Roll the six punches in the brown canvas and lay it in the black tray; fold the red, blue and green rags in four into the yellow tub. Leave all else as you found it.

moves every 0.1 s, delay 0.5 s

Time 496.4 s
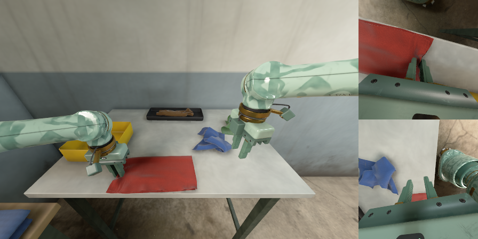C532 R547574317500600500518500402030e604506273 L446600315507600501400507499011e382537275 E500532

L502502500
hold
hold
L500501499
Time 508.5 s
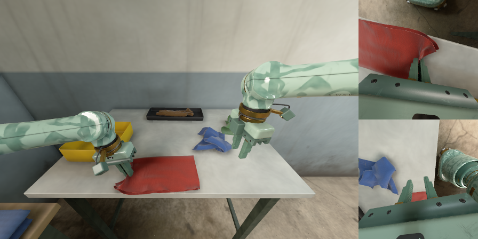C532 R547574317500600500518500402030e604506273 L455600315521598500402521500004e383539276 E500532

L500499500500500501500
L500497500500500502500
L500494500500499503500
L500490499500499504500
L500487499500500505500
L500486500500500506500
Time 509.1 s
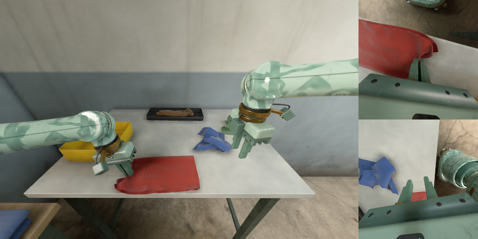C532 R547574317500600500518500402030e604506273 L455600315521598500402521500003e383539276 E500532

L500487500500500506500
L500488500500500505500
L500491500499500504500
L500494500
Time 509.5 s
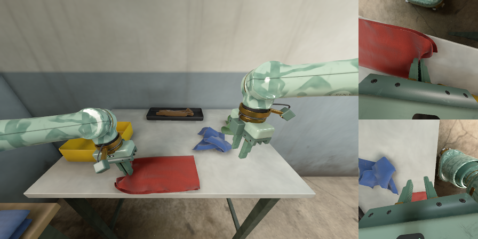C532 R547574317500600500518500402030e604506273 L455597315517599500401517499003e384537277 E500532

L500498500500500501500
L500499499
hold
hold
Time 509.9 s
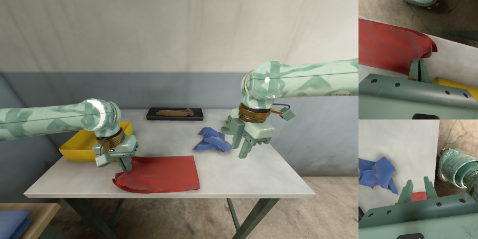C532 R547574317500600500518500402030e604506273 L455592315509600500400509500003e387532279 E500532

R503499501 L502497500500500501500
R506498502500501500500 L505494500500500502500
R510498503 L509489500500500503500
R513497505500502500500 L511484500500500504500
